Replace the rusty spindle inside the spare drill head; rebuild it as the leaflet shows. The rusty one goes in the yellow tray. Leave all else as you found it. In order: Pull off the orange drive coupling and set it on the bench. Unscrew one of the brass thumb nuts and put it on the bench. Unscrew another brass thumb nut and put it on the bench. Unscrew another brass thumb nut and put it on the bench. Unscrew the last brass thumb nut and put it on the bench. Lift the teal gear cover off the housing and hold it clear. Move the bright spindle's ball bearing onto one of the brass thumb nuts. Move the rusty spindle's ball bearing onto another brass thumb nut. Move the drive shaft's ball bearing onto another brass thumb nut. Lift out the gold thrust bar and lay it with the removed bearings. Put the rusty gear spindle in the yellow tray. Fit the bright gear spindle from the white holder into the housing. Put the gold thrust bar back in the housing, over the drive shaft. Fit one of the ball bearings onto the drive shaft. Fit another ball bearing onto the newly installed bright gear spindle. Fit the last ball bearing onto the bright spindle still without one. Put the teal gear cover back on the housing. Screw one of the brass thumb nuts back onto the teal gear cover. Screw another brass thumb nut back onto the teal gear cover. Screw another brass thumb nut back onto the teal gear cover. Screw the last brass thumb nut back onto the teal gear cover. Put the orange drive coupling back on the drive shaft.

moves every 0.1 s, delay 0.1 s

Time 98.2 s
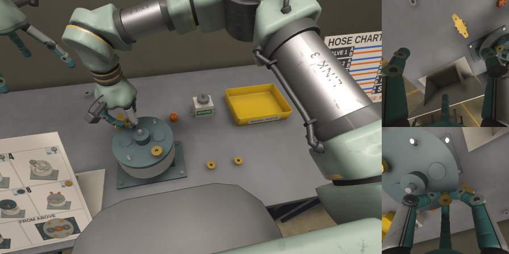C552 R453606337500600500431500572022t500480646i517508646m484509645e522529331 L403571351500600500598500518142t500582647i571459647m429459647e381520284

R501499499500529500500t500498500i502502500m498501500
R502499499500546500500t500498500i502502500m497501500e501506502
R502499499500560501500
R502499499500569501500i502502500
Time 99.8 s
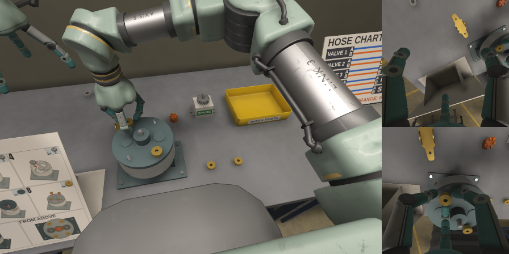C552 R453606337500600500589500454034t500475646i522513646m479512647e523536333 L403572351500600500598500518142t500582647i571459647m429459647e381520284

R502499499500575500500
R502499499500575500500e500514503
R501499499500575500500
R501499499501575500500
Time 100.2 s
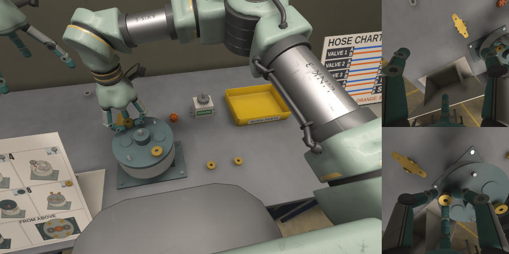C552 R454606337500600500526500403034t500475646i522513646m479512647e524539334 L403572351500600500598500518142t500582647i571459647m429459647e381520284

R501499499501576500500
R501499498500576500500
R501498498500576501500
R501499499500575500500
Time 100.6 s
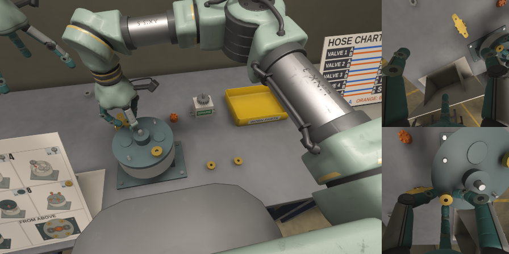C552 R454606337500600500446500416034t500475646i521512646m479512647e524543334 L403572351500600500598500518142t500582647i571459647m429459647e381520284

R501499499500571500500
R501500499500552500500
R501501499500530500500
hold
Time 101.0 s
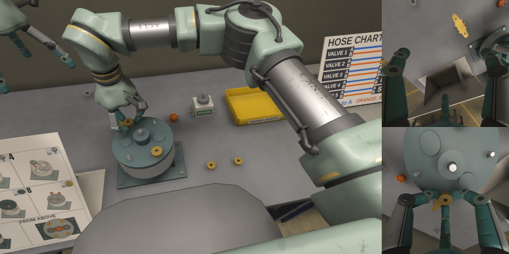C552 R453606337500600500404500472034t500475646i521512646m479512647e524546335 L403572351500600500598500518142t500582647i571459647m429459647e381520284

hold
hold
hold
R502499499500499500500t500503500i497498500m504498500
R502499499500497500500t500504500
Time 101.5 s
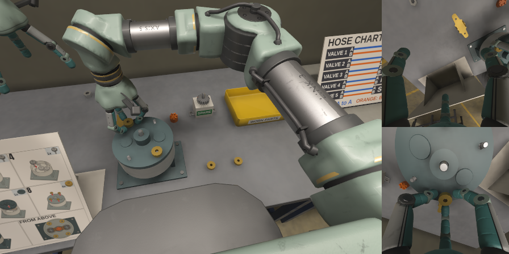C552 R453607337500600500402500478034t500475646i521512646m479512647e524546335 L403572351500600500598500518142t500582647i571459647m429459647e381520284

R502499499500492500500i497498500m504498500
R501498499500486500500t500504500i496498500m504498500
R501498499501473501500t500504500
R501498499500460501500t500499500i499500500m502499499
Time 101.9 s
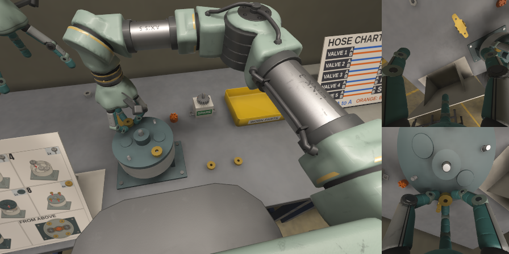C552 R454607337500600500405500469025t500480646i518511647m482510647e524545335 L403572351500600500598500518142t500582647i571459647m429459647e381520284

R501499498500446500500t500505497i492495496m509495495
R502499499500436500500t500512494i485489491m517491490
R502499499500430500500t500516492i481486487m520489487
R502498499500428500500t500515493i482486488m519489489
